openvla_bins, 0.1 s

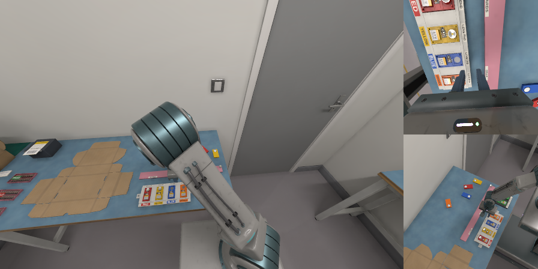R -142 237 738, 0 74 68, -10 -67 73, 26. Base. Camera 734, 0 -73 -68

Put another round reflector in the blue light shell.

147 121 135 128 128 128 60 128 128 128
